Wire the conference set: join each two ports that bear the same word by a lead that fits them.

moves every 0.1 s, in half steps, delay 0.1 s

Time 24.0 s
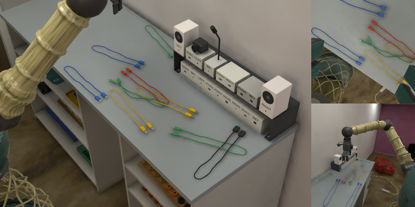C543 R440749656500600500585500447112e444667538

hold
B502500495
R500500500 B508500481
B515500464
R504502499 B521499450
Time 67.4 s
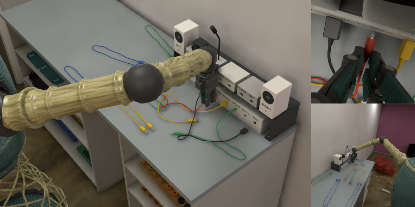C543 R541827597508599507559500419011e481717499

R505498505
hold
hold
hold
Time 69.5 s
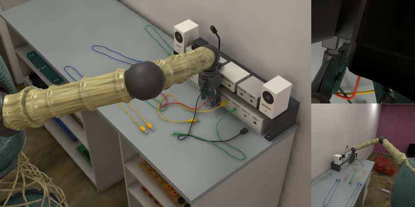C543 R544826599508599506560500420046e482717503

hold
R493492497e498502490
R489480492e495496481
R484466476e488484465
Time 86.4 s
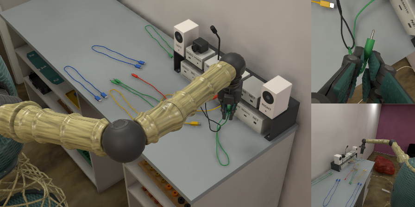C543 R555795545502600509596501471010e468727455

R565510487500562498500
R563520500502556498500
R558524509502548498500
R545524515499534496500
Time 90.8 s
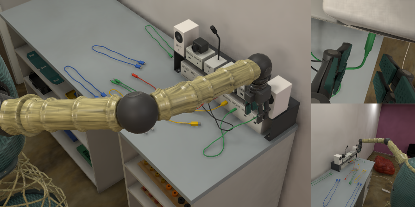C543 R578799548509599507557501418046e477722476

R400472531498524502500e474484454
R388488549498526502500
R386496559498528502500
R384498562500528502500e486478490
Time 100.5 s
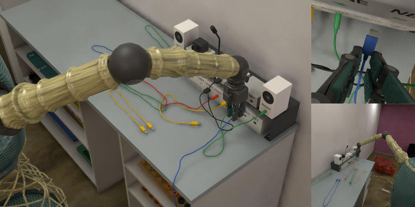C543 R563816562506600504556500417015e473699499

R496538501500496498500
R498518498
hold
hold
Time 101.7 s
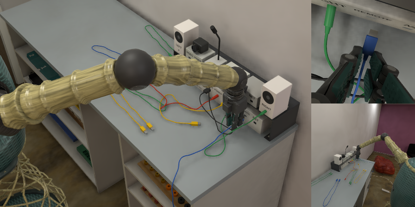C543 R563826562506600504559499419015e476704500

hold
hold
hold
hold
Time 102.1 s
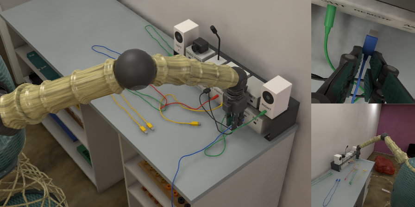C543 R563826562506600504559499419015e476704500

hold
hold
hold
hold
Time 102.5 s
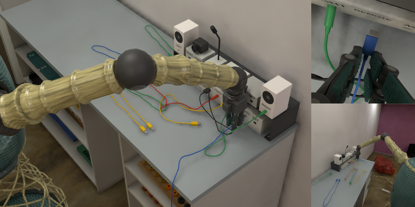C543 R563826562506600504559499419015e476704500

hold
hold
hold
hold
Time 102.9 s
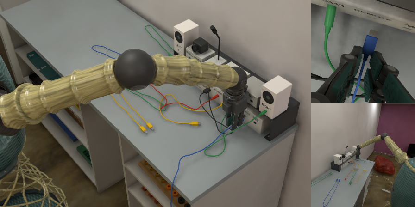C543 R563826562506600504559499419015e476704500

hold
hold
hold
R499498506500498500500
R500500512500498502500
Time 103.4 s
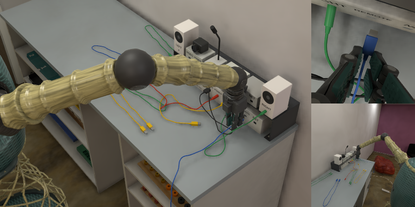C543 R563826562506600504559499419015e476704500

R500500514500498502500
R502500512
R503498508
R505498507
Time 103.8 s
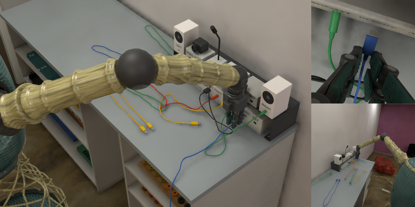C543 R563826564505600504560500420015e477705502

R507498507
R507498507
R505498505
hold
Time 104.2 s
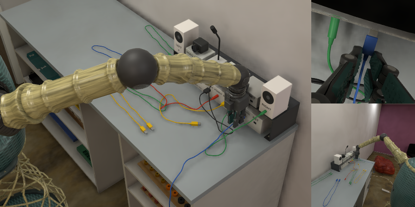C543 R565826566505600504560500420015e477706503

hold
hold
hold
R505498507
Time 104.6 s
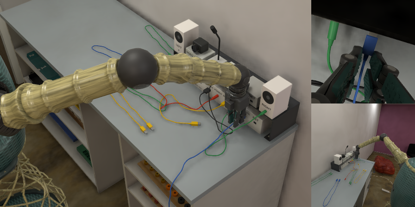C543 R565826566505600504560500420015e478706504

R510498511
R514498514
R517498515
R514498512
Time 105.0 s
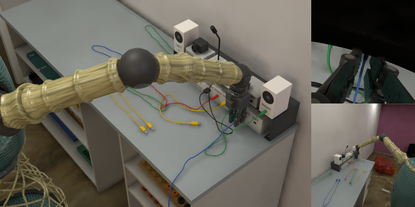C543 R566826567504600504560500420015e478707505

hold
R507498505
R502498502
R500498502
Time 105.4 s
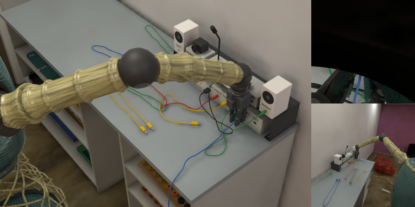C543 R566826567504600504560500420015e479708506

hold
hold
R501498504502500498531
hold
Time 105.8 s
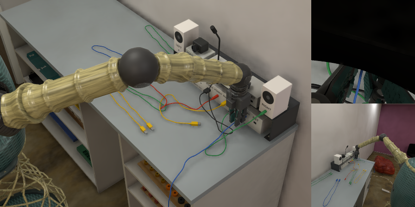C543 R566826567505600504560500420015e478707506

hold
hold
R495492497
R489478492
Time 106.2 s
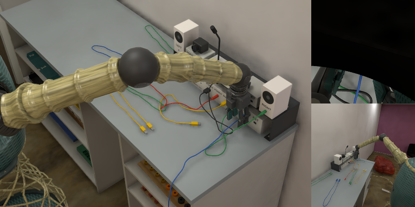C543 R567826567506600505560500420046e478707505

R480452489e483474472
R474424492e474460468
R469404495500504500500e465444471
R459394499498510502500e458436477
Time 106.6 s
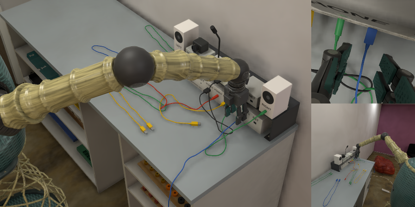C543 R563817565506600505560500420046e474701500

R440402506498520502500
R415426514499534504500
R394456520497548505500
R384480523497556507500e442422528
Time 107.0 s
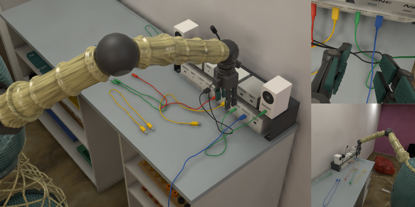C543 R551797566506600504547501412046e463685497

R384508523497558507500e451436536
R392536522499556506500
R414566518499548506500
R445594513499532506500
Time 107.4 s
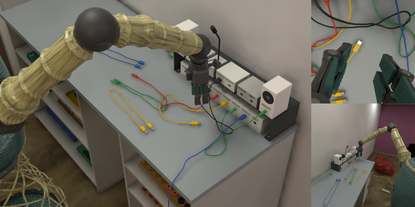C543 R526798571503600501507500400046e452670505

R473608507501518504500e534530545
R492604501500510502500e540540534
R498582498
R498552500502502500500
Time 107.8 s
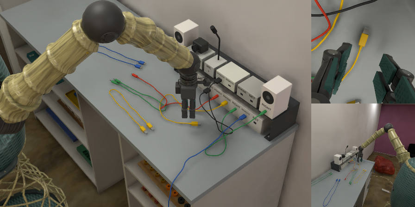C543 R519820573501600500489500401046e458675516

R498526502
R498508500
R500502500
hold
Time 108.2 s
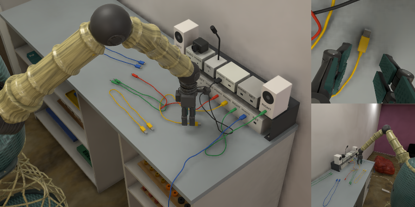C543 R519827573501600501488501401046e461679518

hold
R499512504498502500477
R499526508
R500532510
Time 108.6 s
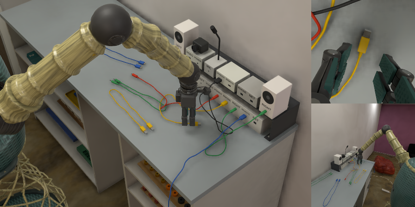C543 R519828573501600500488500401044e461679520

R499528506
R498524502
R498516500
R498510500
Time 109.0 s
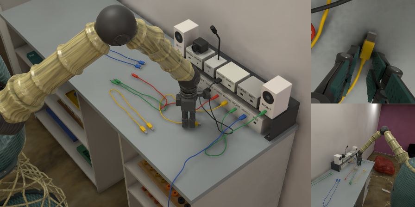C543 R519835575500600500487500401023e464683524

R498504500
hold
hold
R498504500500500500490
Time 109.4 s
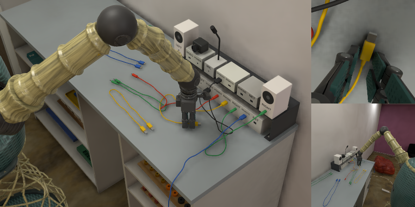C543 R519836575500600500487500401023e465683524

R498504500500500498490
R498504500500500498479
hold
hold
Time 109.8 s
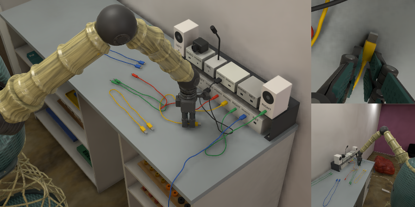C543 R519836575501600500487500401013e464683524

hold
hold
hold
R500486500e496496488
R502468500
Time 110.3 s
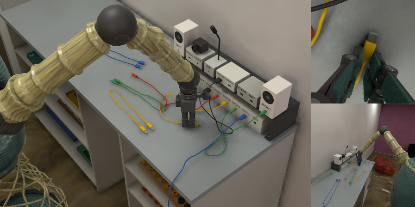C543 R519836575501600500487500401013e464683524

R508438499500498500500
R516414499500496500500
R524400498500494500500
R530394495500490500500e474472452
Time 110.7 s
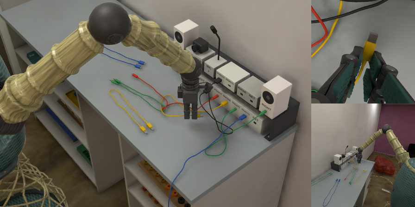C543 R522821574501600500489500401013e460678519

R541394491498482500500e481482444
R552402485498474500500
R569426476500458500500
R582452468500442498500
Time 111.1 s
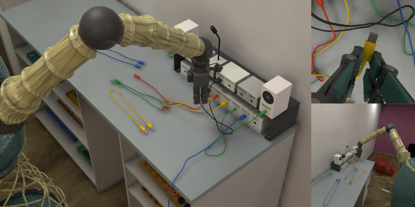C543 R532799572501600500506500400013e456673507

R590486467500436498500
R589508475500438498500e549568466
R580526493499450496500
R566532509501466496500
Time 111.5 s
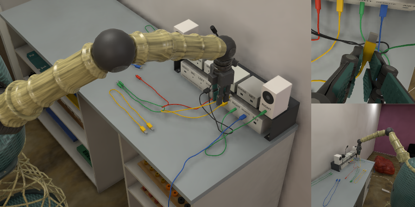C543 R551797566501600501549500413013e463685497

R545530517502480498500
R525522518500490498500
R510512511
hold
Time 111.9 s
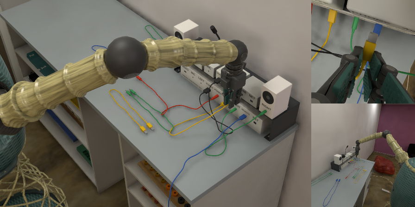C543 R560803568502600501560500420013e470694501

hold
hold
hold
R497500509
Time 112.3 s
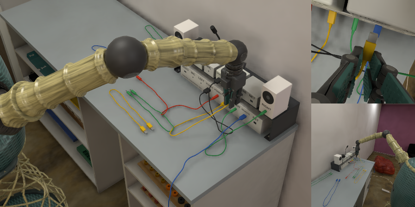C543 R560803568503600501560500420013e471694501

R496500515502498500500
R496498515
R498498512
R502498510
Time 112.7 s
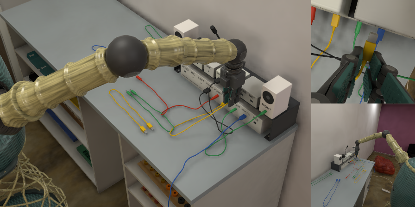C543 R559803571503600502561500421013e471694502

R505498507
R507500507
R507500507
R505500505
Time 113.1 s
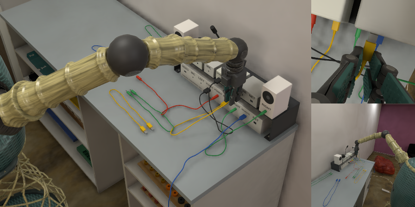C543 R561803572503600502561500421013e472695504

hold
R500496502500500498500
hold
hold
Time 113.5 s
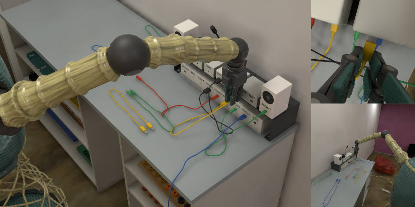C543 R561803572503600502561500421013e472695505

R505496507
R512496512
R517496517
R517496517
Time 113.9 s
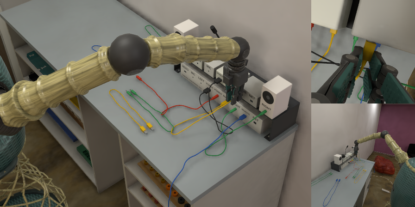C543 R562803573502600501561500421013e473696507

R515498516
R510498511
R505498505e500502490
R501498504
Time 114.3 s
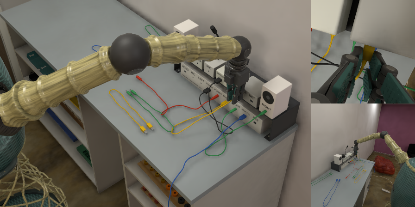C543 R563803574502600501561500421013e473697509

R500498502
hold
hold
R501498506502500498523
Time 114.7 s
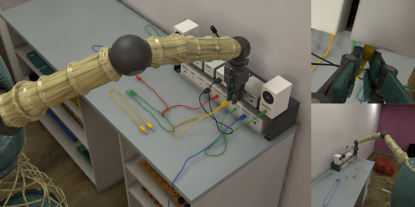C543 R563803574502600501561499421013e473697507

hold
hold
hold
R495490497
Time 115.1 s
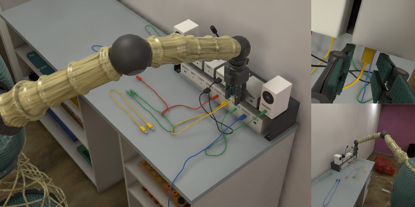C543 R564803575503600502561499421036e473697507

R489476492
R478464475
R466458453498500502500
R448466432e468470426
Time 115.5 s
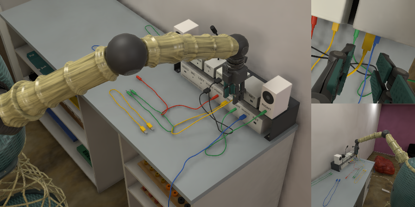C543 R560798571503600502561499421036e471694504

R430482420497500505500
R419494416495500507500
R414498419495500507500e452472419
R410500422495500507500e450478417
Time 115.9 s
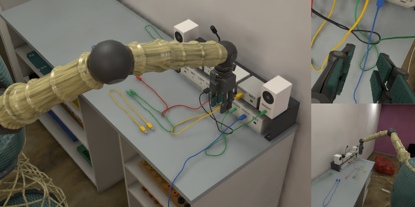C543 R545794554500600500561500421036e462686487

R410500420495500507500e449480421
R412502419495500507500e445480426
R410502422495500507500e444480430
R420500430495500507500e448480444
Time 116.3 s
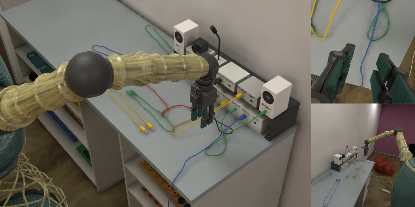C543 R526795537497600498561500421036e450682469

R441500447495500507500e453456498
R455502461e454426554
R460500468e454418577
R453500463496502503500e455428572
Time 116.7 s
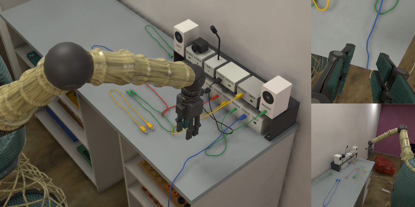C543 R514796526493600496561501421036e438672467

R439516447495502505500e460442563
R433540438495500505500e472454563
R447576450497500505500e504472588
R467598471497500505500e542498605
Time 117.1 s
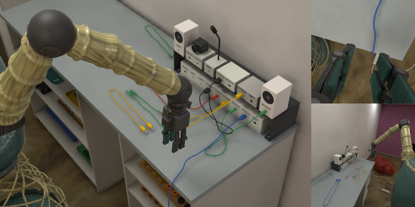C543 R501802514491599493560500420036e430658481

R486598490e561522577
R498584498e559534541
R497562496
R498538498
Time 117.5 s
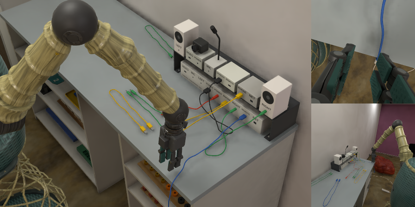C543 R498822512489599492560500420036e441662497

R499514504
hold
hold
hold
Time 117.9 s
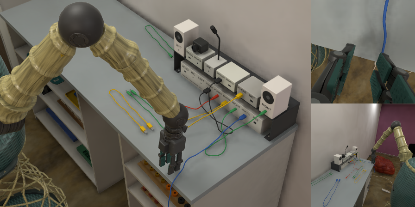C543 R498825512489599492560500420036e445664498

R500500500
R498500500500500500484
R503502493500496500500
R513506480500488500500
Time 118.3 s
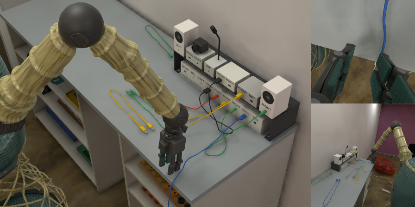C543 R498825512489599492561500421031e445665498

R519514470498482500500
R521522466498482500500
R514528475500486500500
R506528489
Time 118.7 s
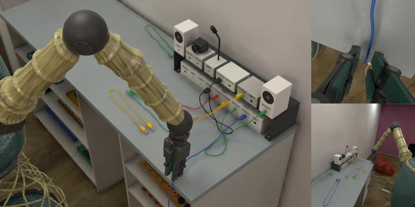C543 R502829505490599490570500428020e447668495

R502526498
R498524502
R498518500
hold
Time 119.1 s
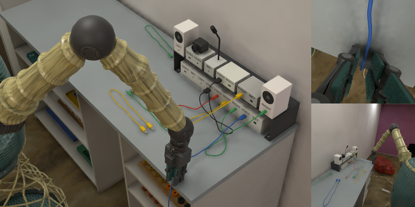C543 R502835505490599490571500430020e451672494

hold
R500504500498500500490
R500504500498500500490
R500504500500500500490
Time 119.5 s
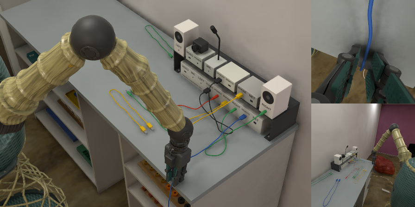C543 R502835505490599490571500430016e452672494

R500504498500500500489
hold
hold
hold
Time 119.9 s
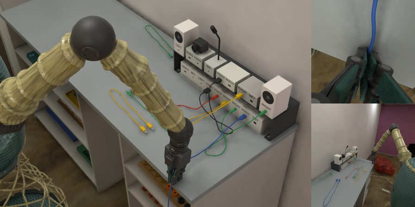C543 R502835505490599490571500430003e452672494

hold
R501484504
R505464505
R508438509
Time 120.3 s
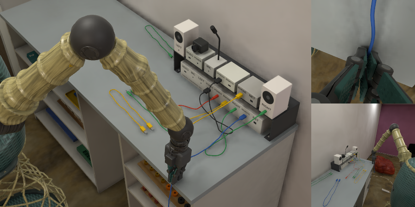C543 R503833505490599490571500430003e451672494

R508418511e455462485
R510408513e448460482
R512408512e449462486
R512410514e451464500
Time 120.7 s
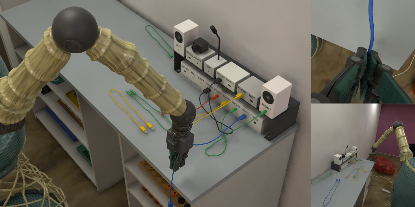C543 R505816507491599490571500430003e442664492

R515412520e456462530
R517418532e466468540
R519428541498498500500
R522440545
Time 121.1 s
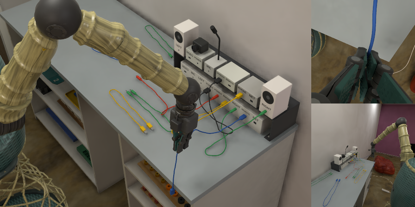C543 R509797512490599490571500430003e432656496

R523450551500496502500
R522462559
R517472564500496500500
R505486570502496500500
